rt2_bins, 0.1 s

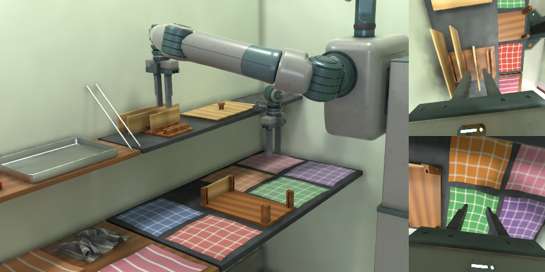R 550 -272 158, 0 0 -100, 0 -100 0, 55. L 741 194 439, 0 0 -100, -100 -2 0, 35. Base. Camera -551 1476 816, 63 -73 -27, -77 -64 -4

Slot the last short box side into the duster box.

0 128 128 128 128 128 128 145 128 128 124 128 128 128 199 128 128 128
